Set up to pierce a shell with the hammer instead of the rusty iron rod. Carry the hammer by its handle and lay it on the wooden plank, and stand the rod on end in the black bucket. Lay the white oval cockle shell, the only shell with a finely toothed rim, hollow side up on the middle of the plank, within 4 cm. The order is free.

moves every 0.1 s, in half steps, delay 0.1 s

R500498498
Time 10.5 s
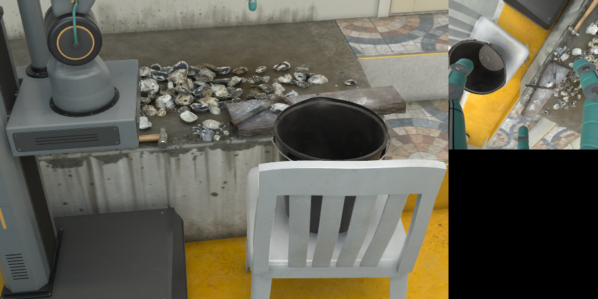C536 R512632593500600500491500600142t500418647i571541647m429541647e440546570

R500502498
R500512498e500514500
R500528500e500530500
R500544500e500546500
R500558500e502552500
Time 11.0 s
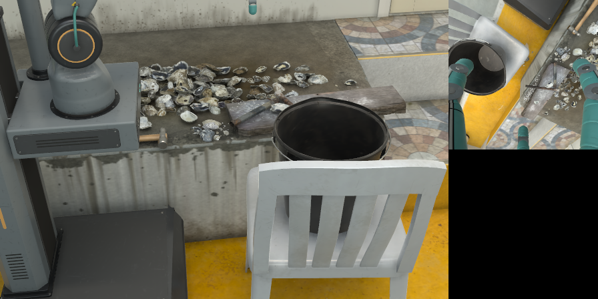C536 R512635593500600500491500600142t500418647i571541647m429541647e440548570

R500562498e502554500
R498560498e502554500
R498558498e500554500
R498554500e500554500
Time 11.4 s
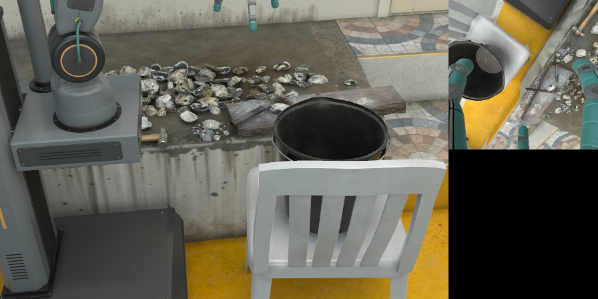C536 R512645593500600500491500600142t500418647i571541647m429541647e441557570

R500552500e500554500
R500550500e500554500
R500550500e500554500
R500550498e500554500
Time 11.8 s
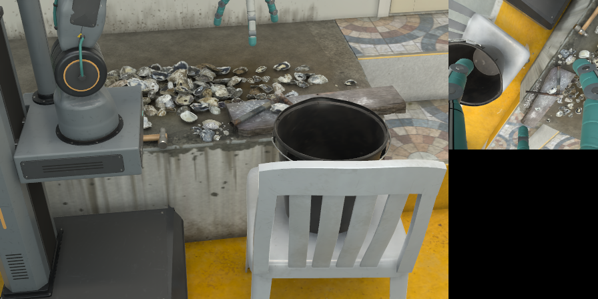C536 R512654593500600500491500600142t500418647i571541647m429541647e441566570

R500552498e500554500
R500552498e500554500
R500546500e498554500
R500534500e496546500
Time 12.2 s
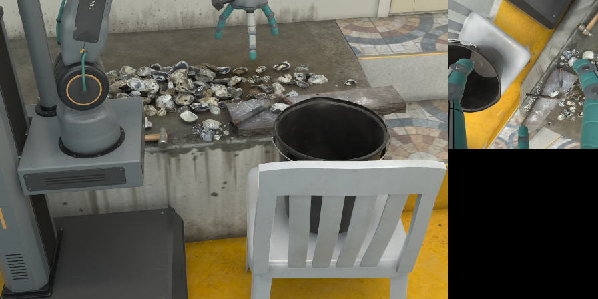C536 R512663593500600500491500600142t500418647i571541647m429541647e441575570

hold
hold
hold
hold
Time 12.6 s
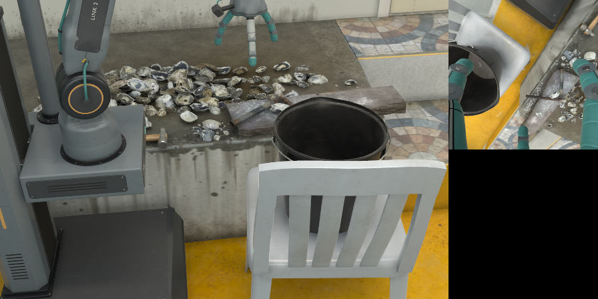C536 R512666593500600500491500600142t500418647i571541647m429541647e440581570

R498500524500508502500t500507500i494497500m506497500
R496504552498516502500t500512500i490494500m510494500
R489516583498524502500t500511500i490494500m510494500
R481530603498532504500t500509499i491495499m509495499
R471550610498536504500t500506500i491495500m509495500
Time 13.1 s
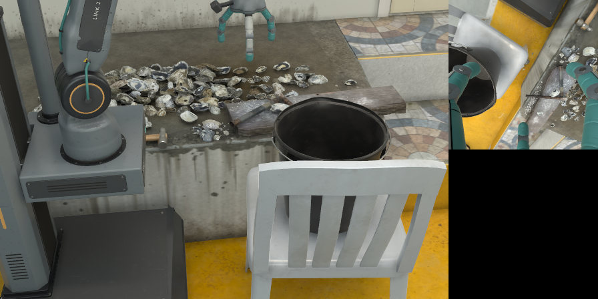C536 R511667600499600499498501600126t500429647i561535647m438535647e442582573

R465566609496536504500t500505500i490495500m510495500
R459578601496534504500t500505500i490494500m510494500
R456586595498534504500t500507500i490494500m510494500
R454592588498534504500t500508500i490494500m510494500
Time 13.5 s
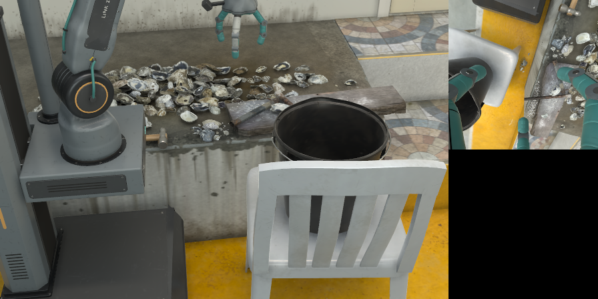C536 R506677619497600496519504598104t500436647i550529647m450529647e446585582

R453594584498532502500t500508500i490494500m510494500
R451596580498532502500t500508500i490494500m510494500
R451596578498530502500t500508500i490494500m510494500
R451598578498530502500t500509500i489494500m511494500
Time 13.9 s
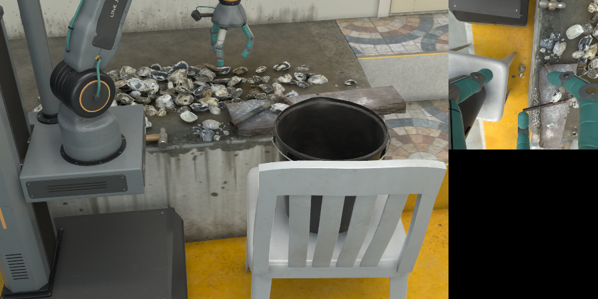C536 R498694634494600495537507593080t500446647i539522647m461522647e451590593

R451598580496530502500t500511500i489494500m511494500
R451598580496532502500t500512500i489494500m511494500
R451598580496532502500t500512500i495497500m505497500
R453598578496530502500t500512500i495497500m505497500
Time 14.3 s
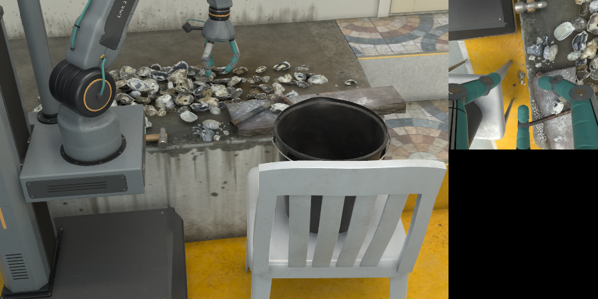C536 R489711647492599493553510584053t500458647i527515647m473516647e454598607

R453598576496530502500t500513500
R454596574498528502500t500503499i494496498m506496498
R456596572498528502500t500511496i483490493m517490493
R458594569498524502500t500504499i496498499m504498499
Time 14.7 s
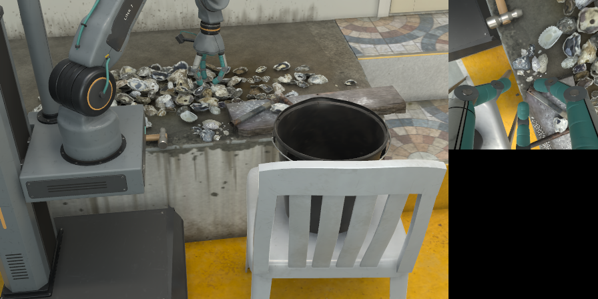C536 R481728661490599491567514573036t500472647i521512647m479512647e456609621

R460596565498522500500t500511497i491495496m509495496
R465596557498518500500t500497502i506504503m494504503
R470594552498514500500t500497502i508504503m492504503
R477582538
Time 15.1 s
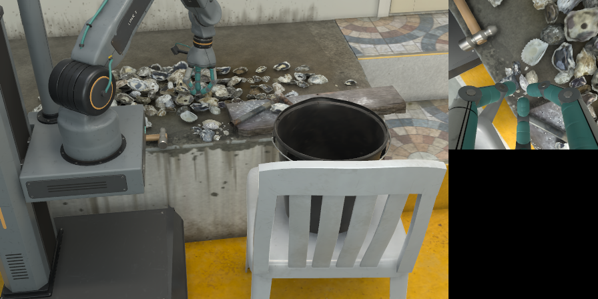C536 R474744672488599490576515563016t500480644i512507643m488507643e456623633

R484564527t500499501
R489540513502502500500
R496518506i501501500m499501500
hold
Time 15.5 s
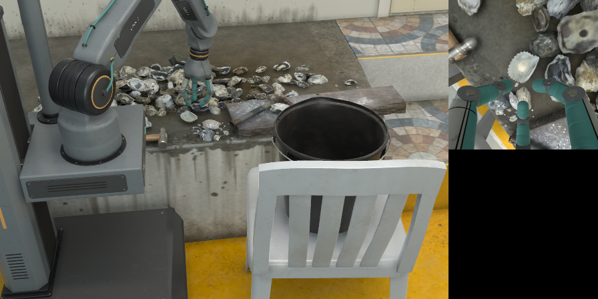C536 R471756678487599490578516560032t500475647i521512647m479512647e455633640

R500498500
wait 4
R500496498
hold
R500496498
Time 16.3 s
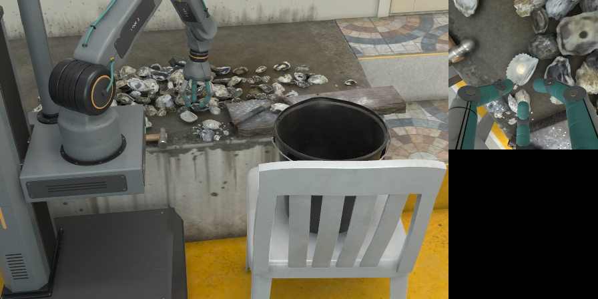C536 R471757678487599491579516560033t500475647i521512647m479512647e455634640

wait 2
R500516500500502500500
R498536500500504500500
R496554502500506500500
R496560502500506500500
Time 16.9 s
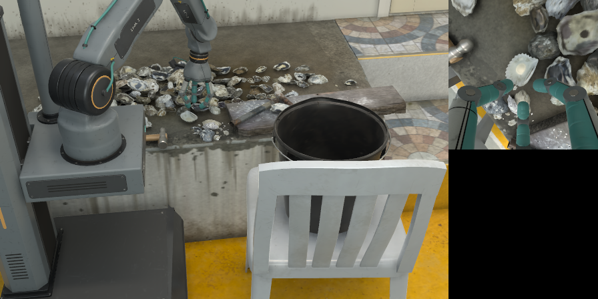C536 R471759678487599491579516559033t500475647i521512647m479512647e456635641

R498556502502506500500
R498546500502506500500
R498530500
hold
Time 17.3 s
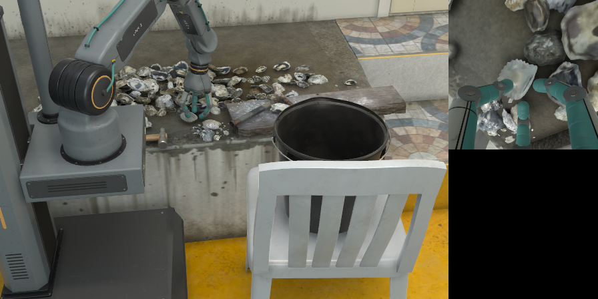C536 R470769678487599491581516556033t500475647i521512647m479512647e457643643

hold
hold
Rt500505500i496498500m504498500
hold
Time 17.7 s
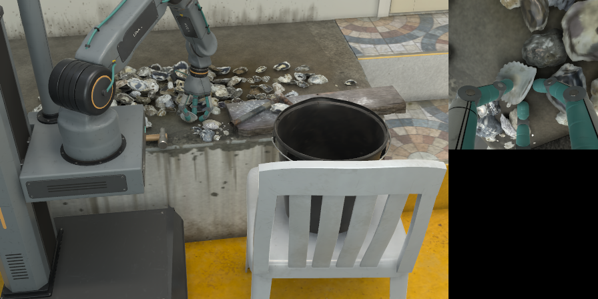C536 R470771678487599492582516555033t500475647i521512646m479512646e457644644

Rt500505500i496498500
R498500500500500500500t500505500i496498500m505498500
Rt500505500i496498500m505498500
Rt500505500i496498500m505498500
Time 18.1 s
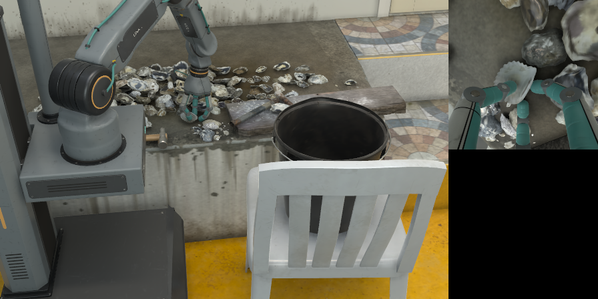C536 R470771678487599492582515555024t500481647i517510646m481511647e457644644

Rt500505500i496498500m505498500
Rt500505500i496498500m505497500
Rt500505500i496497500m505497500
Rt500506500i500499500m506497500
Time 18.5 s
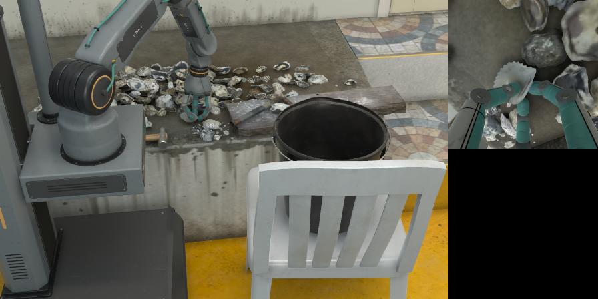C536 R470771679487599491582515555015t500487647i513508647m485509647e457644644

Rt500507499m501500499
Rt500508499
Rt500507496i493495496m508495496
Rt500513492i484490491m516489491
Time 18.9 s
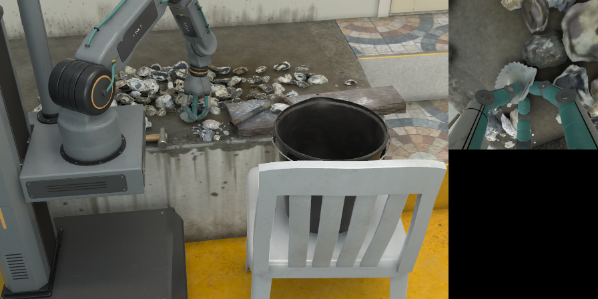C536 R470770678487599491582516555014t500489649i514509648m486509648e457644644

Rt500518488i478486485m523485485
Rt500520488i480486486m521486486
R502504498t500518490i485487489m517487488
Ri487487490m515487489
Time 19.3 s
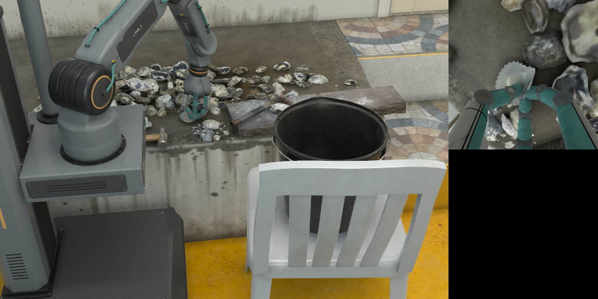C536 R470770679486599491582516555003t500491646i506507644m493507645e457644644

Rm515486489
hold
Ri488486490m514486488
hold
hold
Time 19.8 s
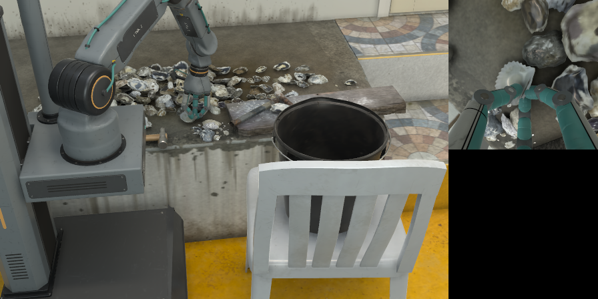C536 R470770679486599491582517555003t500490647i506506645m493506645e457644644

R502486498t500516492i491487493m511487491
R502466498t500515493i493488494m508488493
R502436498t500513493i495490495m507489494
R502412498500502498500t500513493i496492496m506491495
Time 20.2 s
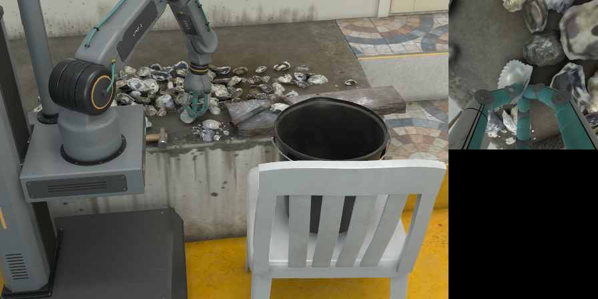C536 R470767678486599491582516555001t500490647i506504644m493504645e457642643

R510398499500506498500t500513493i497493497m504493496
R524396498502516496500i498493497
R550410498505532492500i499493498m503493497
R575430496507548489500t500512493
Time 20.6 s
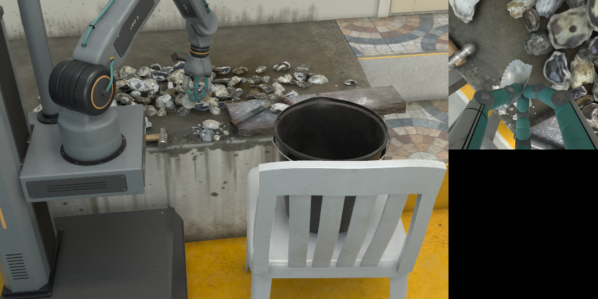C536 R472751678488599493585514551001t500489647i507504644m493504645e455631638

R593456496507560489500i499494498m502493497
R603476495509566489500
R607490495513568489500
R607496495515568491500i500494499
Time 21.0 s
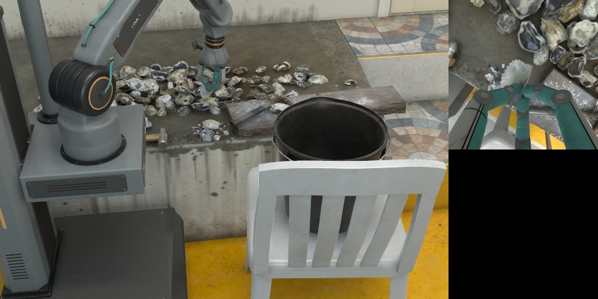C536 R488744678493600501598506519002t500489647i507503644m493503645e460625632

R607498497515570493500m502494498
R605498497517570493500
R605498495516568495500
R605498495518568498500
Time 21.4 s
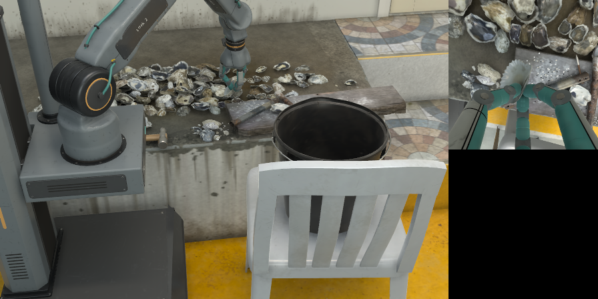C536 R506744678500599511598503479002t500489647i507503645m493503645e468627628

R607498495520568500500
R607498495522568500500
R607498495522566502500
R607498495522566502500
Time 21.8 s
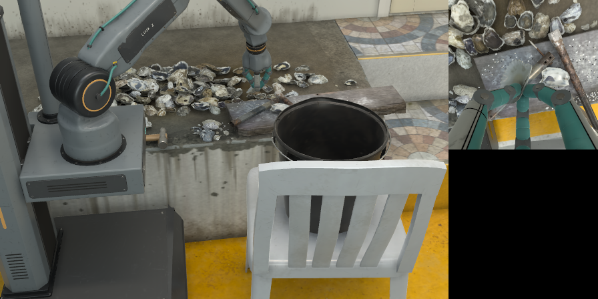C536 R525744678506598521582507443002t500489647i507503645m493503645e476632623

R607498495524566504500
R605498495526566506500
R605498495527566508500
R605500495527564510500
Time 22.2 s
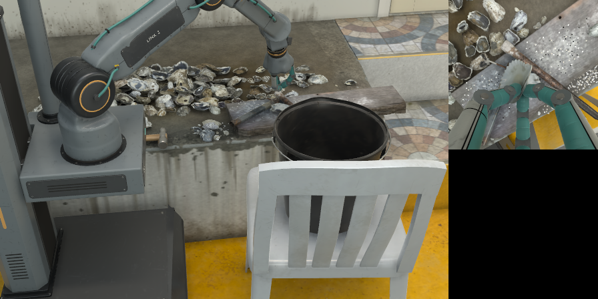C536 R543744678513594531553519418002t500489647i507503645m493503645e484638619

R607506497529564513500
R603516497529562513500
R591536496527554512500
R573554496523542510500
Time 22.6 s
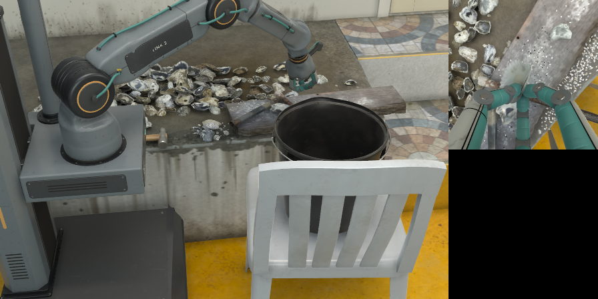C536 R561746678519590539518536409002t500489647i507503645m493503645e491649615

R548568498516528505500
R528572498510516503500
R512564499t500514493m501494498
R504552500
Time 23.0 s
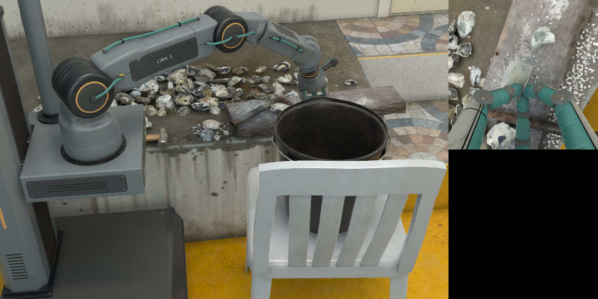C536 R569757678522587544502544410002t500489647i507503645m493503645e496664613

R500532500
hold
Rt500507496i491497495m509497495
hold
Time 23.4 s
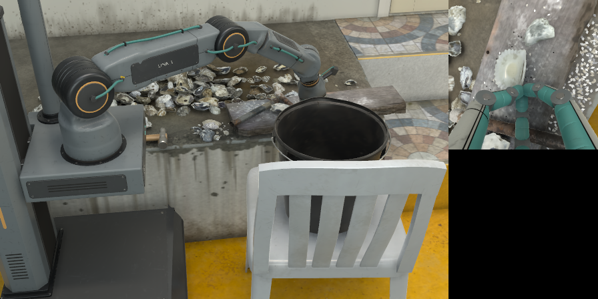C536 R570763678522587544501545411000t500493646i508502645m492502645e497671613

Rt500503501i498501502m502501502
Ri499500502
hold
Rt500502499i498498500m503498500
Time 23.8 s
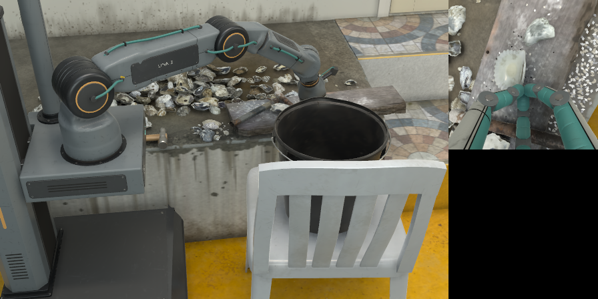C536 R570763678522587544501545411000t500493648i508505647m492505647e497671613

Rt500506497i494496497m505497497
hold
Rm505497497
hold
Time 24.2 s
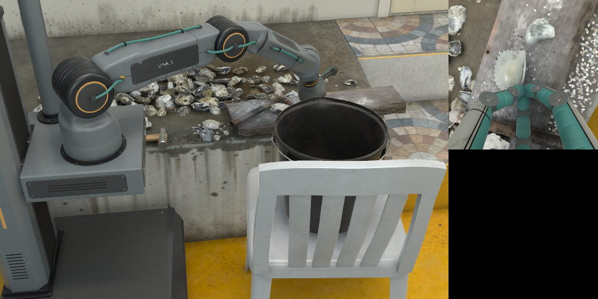C536 R570763678522587544501545411000t500494648i507504647m493504647e497671613

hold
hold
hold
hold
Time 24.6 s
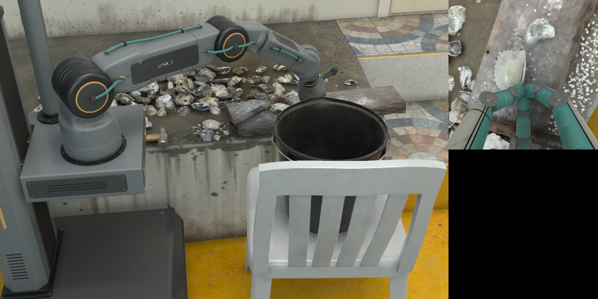C536 R570763678522587544501545411000t500494648i507504647m493504647e497671613

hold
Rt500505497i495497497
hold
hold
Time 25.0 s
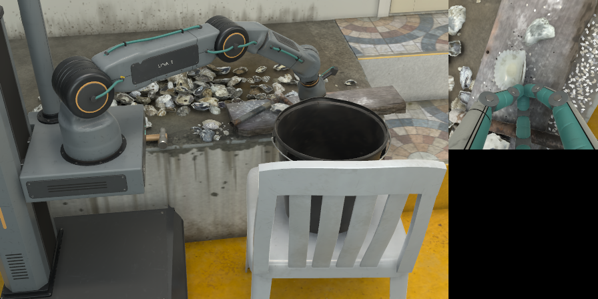C536 R570763678522587544501545411000t500494647i507504647m493504647e497671613

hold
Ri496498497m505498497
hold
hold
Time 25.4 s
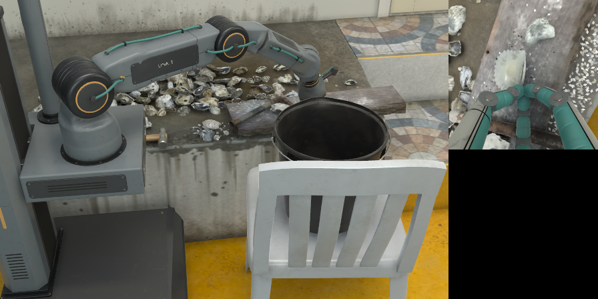C536 R570763678522587544501545411000t500494647i507504647m493504647e497671613

R495482492t500503498i496498498m503498498
R491466485t500494500i504502500m495502500
R490446479t500480501i516509501m484509501
R488432475498498498500t500476500i522512500m479512500
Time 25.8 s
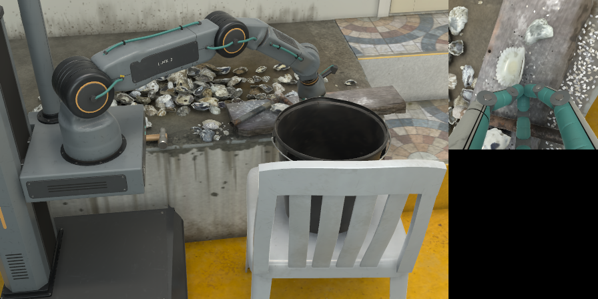C536 R569760677522587544501545411003t500491647i508505646m491505646e497668613

R490428473493484493500t500479499
R490432473485468487500t500489499
R494452473478450480500
R494472475474440476500t500499500i501501500
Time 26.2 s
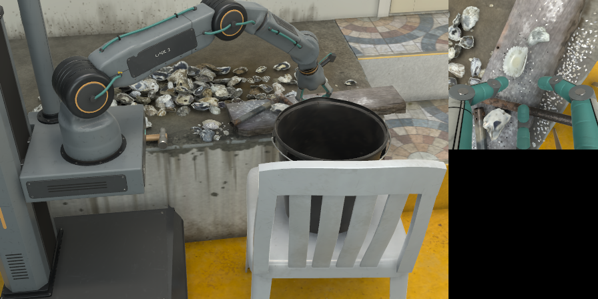C536 R567749672522588542514540409049t500467647i528516646m472516646e496655611

R496488476470434473500
R496496476470432473500
R498498478470430475500
R498502478470428477500
